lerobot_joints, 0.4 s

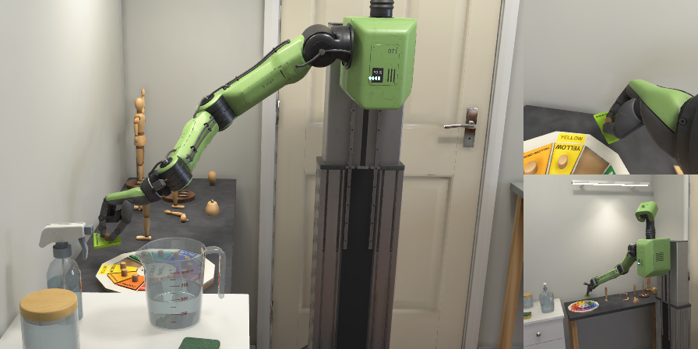R joints -11 56 73 -64 123, 343 -710 82, 28 -33 -90, -30 -92 25, 3, tips 15 33 124, 16 57 126, 7 45 63, -10 42 56. Torso joints 788. Base. Camera 1864 -405 651, -96 5 -26, 4 100 2
{"j1.pos": -11.4, "j2.pos": 56.2, "j3.pos": 72.7, "j4.pos": -63.8, "j5.pos": 123.4, "grip.pos": 3, "thumb_x.pos": 15.1, "thumb_y.pos": 33.2, "thumb_z.pos": 124.0, "index_x.pos": 15.9, "index_y.pos": 56.6, "index_z.pos": 125.6, "middle_x.pos": 6.7, "middle_y.pos": 44.8, "middle_z.pos": 63.4, "ring_x.pos": -9.8, "ring_y.pos": 42.5, "ring_z.pos": 56.2, "t1.pos": 788.1, "forward.pos": 0.0, "left.pos": 0.0, "turn_left.pos": 0.0}

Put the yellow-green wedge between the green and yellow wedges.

{"j1.pos": -3.2, "j2.pos": 51.3, "j3.pos": 70.7, "j4.pos": -79.6, "j5.pos": 142.4, "grip.pos": 0, "thumb_x.pos": 16.6, "thumb_y.pos": 45.6, "thumb_z.pos": 120.1, "index_x.pos": 17.9, "index_y.pos": 43.7, "index_z.pos": 121.0, "middle_x.pos": 6.7, "middle_y.pos": 44.7, "middle_z.pos": 63.2, "ring_x.pos": -9.8, "ring_y.pos": 42.5, "ring_z.pos": 56.2, "t1.pos": 788.1, "forward.pos": 0.0, "left.pos": 0.0, "turn_left.pos": 0.0}
